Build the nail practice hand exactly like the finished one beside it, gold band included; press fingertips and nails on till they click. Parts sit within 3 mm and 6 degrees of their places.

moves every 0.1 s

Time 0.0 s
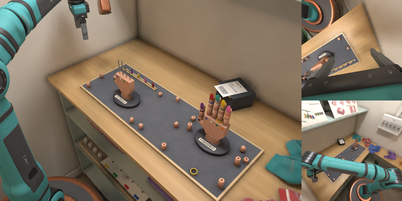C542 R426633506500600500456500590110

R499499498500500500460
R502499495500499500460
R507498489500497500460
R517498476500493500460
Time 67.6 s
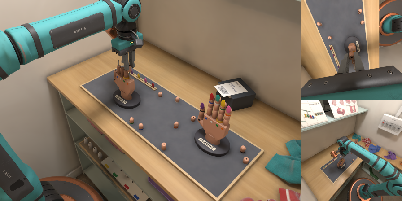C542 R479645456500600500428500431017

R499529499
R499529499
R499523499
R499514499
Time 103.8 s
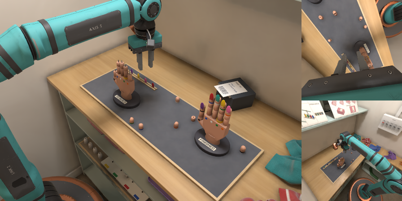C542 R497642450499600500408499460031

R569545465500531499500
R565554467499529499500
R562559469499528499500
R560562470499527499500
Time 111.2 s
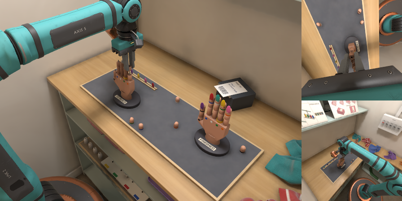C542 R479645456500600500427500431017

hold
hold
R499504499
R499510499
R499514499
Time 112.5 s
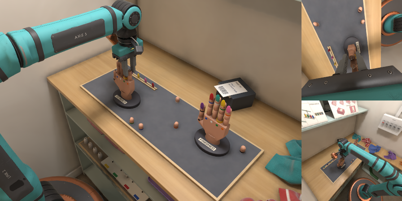C542 R479651456500600500427500431026

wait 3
R500490500
R500481500
R504475499500502500500
R509475497500506500505
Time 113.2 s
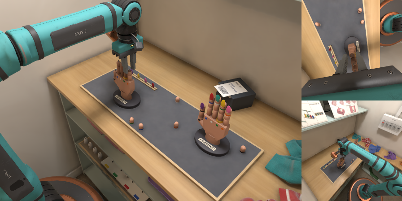C542 R479646456500600500427500432026

R522482494500515500500
R536490491500525500500
R551496487500536499500
R563498482500544499500
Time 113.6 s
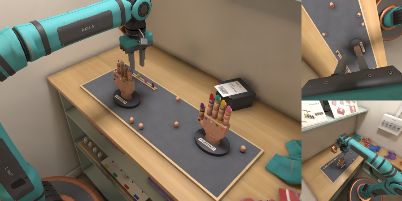C542 R489642454500600500413500450031

R568499477500549499500
R570499474500551500500
R569500471500552500500
R568499469499552499500
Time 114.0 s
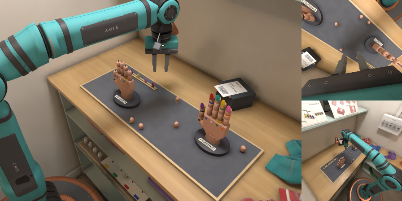C542 R511642447499600500400499504031

R566499466499552499500
R564499464499552499500
R563499462499552499500
R561499459499552499500
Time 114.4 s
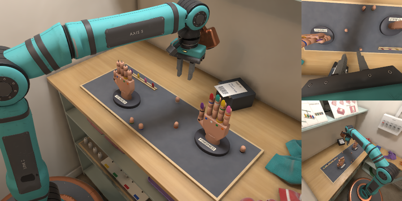C542 R532642436499600500419499558031

R560499457499552499500
R558499454499552499500
R556499452499552499500
R554500449500552499500
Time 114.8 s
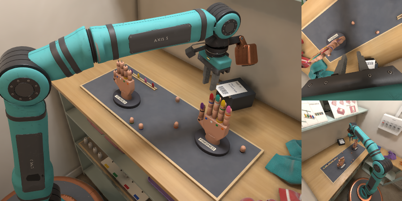C542 R552642422500600500464500593031

R552503447500552500500
R551509445499551500500
R548523444499550500500
R544538446499547500500
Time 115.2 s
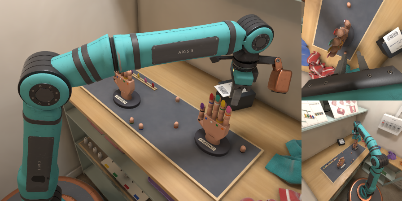C542 R569645405499600500521500598031

R535556453499540499500
R526568463499531499500
R516571476499520499500
R508566487
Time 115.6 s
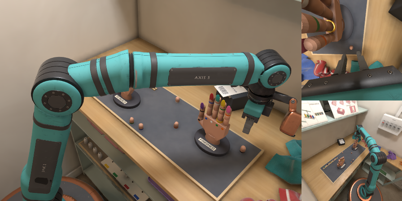C542 R579665392500600500556500583031

R502549495
R499533499
R498517500
R499507500500500500500
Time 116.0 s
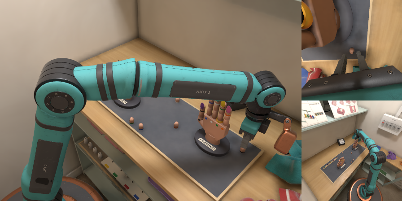C542 R580678390500600500559500581031

hold
hold
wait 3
R498498501
R498498502
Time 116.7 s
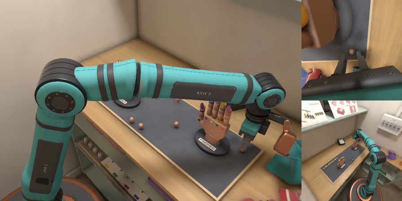C542 R580679390500600500559500581031

hold
hold
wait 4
R499502501
R499507501
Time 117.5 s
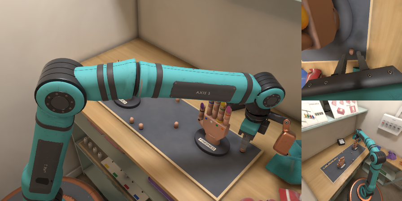C542 R580679390500600500559500581031

R499515501
R498519501
R498519501
R498516501
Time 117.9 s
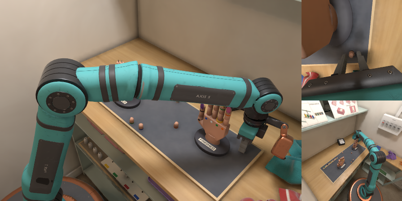C542 R580685391500600500559500581031

hold
hold
R499500500
R499499500500500500469
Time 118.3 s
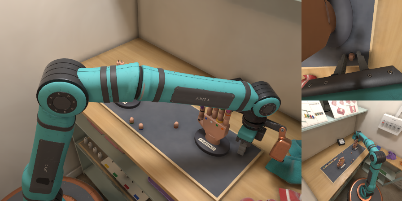C542 R580687391500600500559500581031

hold
hold
hold
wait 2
R499490501
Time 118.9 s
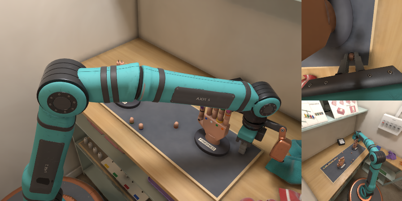C542 R580687391499600500559500581017

R499480501
R498461501
R497444503500498499500
R492431510500492500500
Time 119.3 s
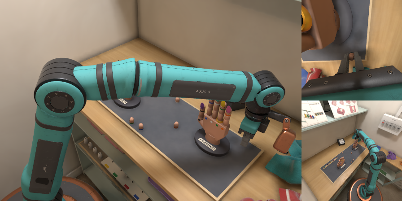C542 R579675391500600500558500581017

R485426519500485500500
R476426531500476500500
R468429539500469500500
R461433546500462500500
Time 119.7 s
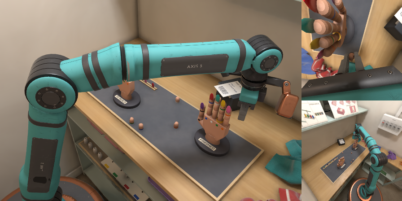C542 R572652401500600500534500594017

R457439550500458500500
R453451553500454500500
R449465554501452500500
R446480554501450501500
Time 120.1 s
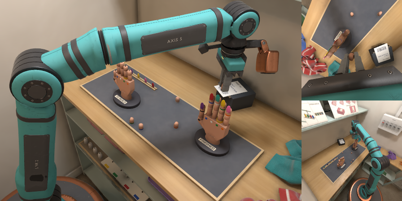C542 R557637418500600499484501599017

R445490553501449501500
R443496551500449500500
R442499549500449500500
R440500547501449500500
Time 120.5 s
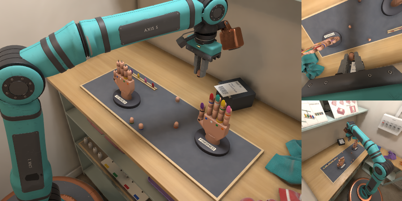C542 R539635434501600499433501574017

R439500546501449501500
R438500544501449501500
R436500542501449501500
R435500540501449501500
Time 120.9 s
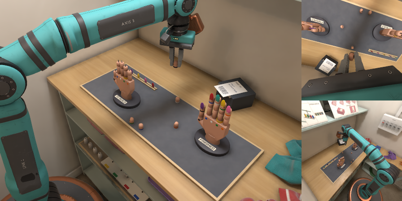C542 R519635448500600499403501525017

R434500538501449501500
R433500537500449501500
R432500535500449501500
R430500533501449501500
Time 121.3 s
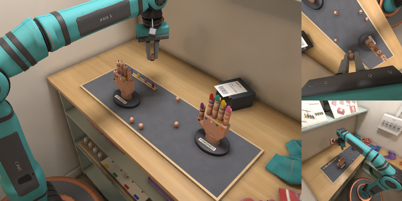C542 R498635460501600499405500469017

R429500531501449501500
R428500528501450501500
R429501526500451501500
R435504522500456501500
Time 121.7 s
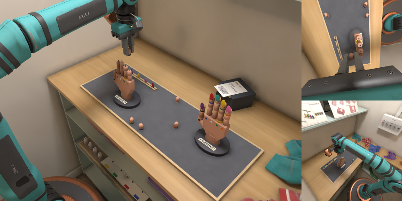C542 R475636469501600499436500423017

R445510518500463501500
R460522512501473501500
R475534507501483501500
R487535503
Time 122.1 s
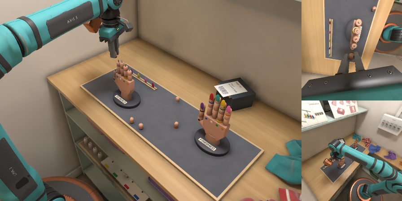C542 R463643473500600500462500408017

R494529500
R498518499
R499508499
hold
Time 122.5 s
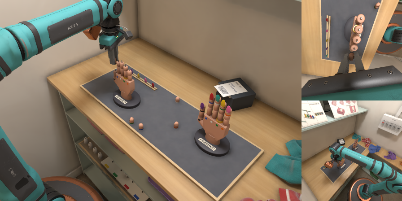C542 R462649474500600500463500407017

hold
hold
hold
hold
R500500498
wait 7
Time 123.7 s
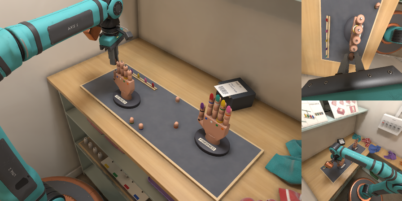C542 R462649473500600500463500407017

R499503498
R500508498
R500512498
R500514499
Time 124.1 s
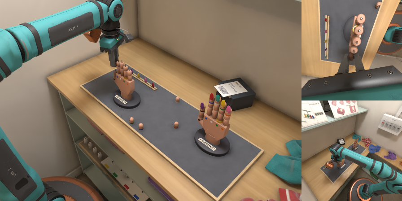C542 R462652473500600500463500407017

R499513499
R499510499
R499508499
R500508499
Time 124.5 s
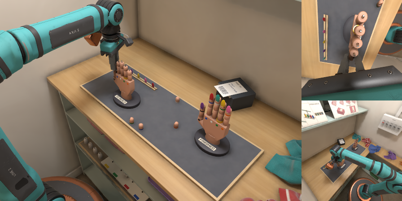C542 R462656473500600500463500407017

R500509499
R500510499
R499511499
R499512499
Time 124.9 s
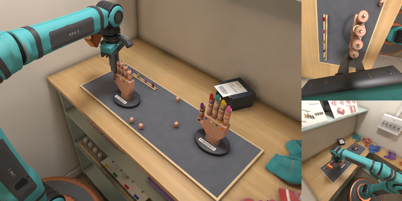C542 R462657473500600501463501407017

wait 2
R499502499
R499497499
R499496499
hold
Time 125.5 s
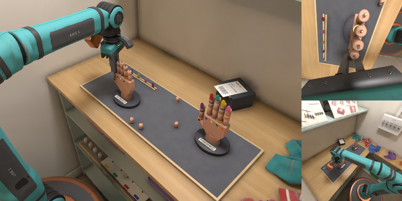C542 R462658473500600500463500407017

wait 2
R499497499
R500498499500500500510
R500498499500500500509
hold
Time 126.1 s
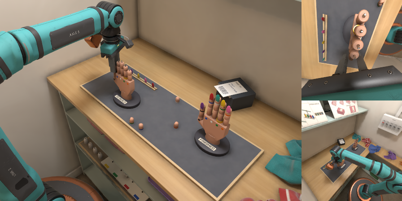C542 R462658473500600500463500407026

hold
hold
R499499499
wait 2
R499491499
R499480499
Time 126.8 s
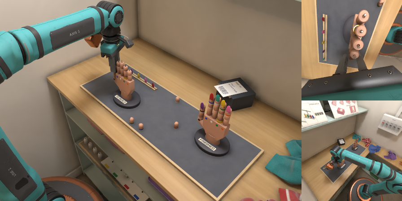C542 R462657473500600500463500407026

R500462497500502500500
R502449495500506500505
R505448489500514500500
R507457483500523500500
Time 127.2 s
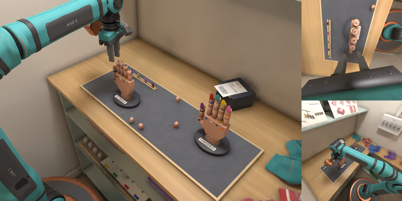C542 R463642471500600500455500411031

R511473475500534500500
R513486469500542500500
R516494465500547499500
R516497464500549499500
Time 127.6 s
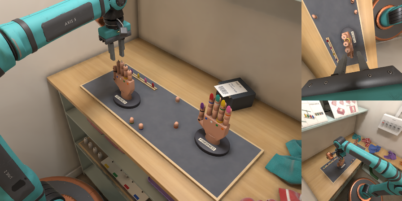C542 R468637462500600500420500440031

R516498464499550499500
R516500464499550500500
R516506464500551500500
R516513463500551500500
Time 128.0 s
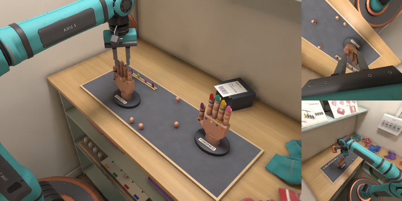C542 R473638451500600500400500493031

R516523463500551499500
R517532464499550499500
R517540464499550499500
R516545464499550500500
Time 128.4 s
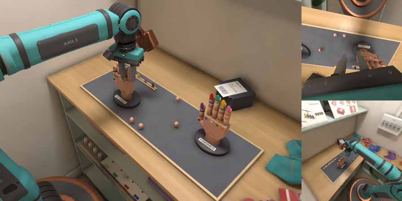C542 R479649439500600500412500548031

R516548464500550500500
R516550464500550499500
R516550464499550499500
R516549465499549499500
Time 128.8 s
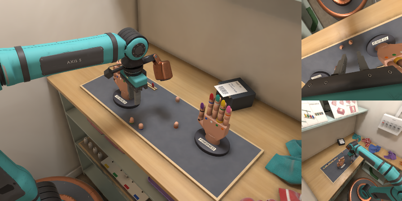C542 R485665428499600500451499587031

R514544468499545499500
R512538472499539499500
R509528479500529499500
R506518486500519500500
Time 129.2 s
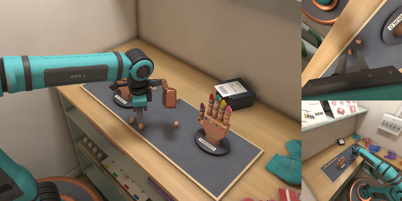C542 R489677419500600500491500600031

R503509493
R501504497499504500500
hold
hold
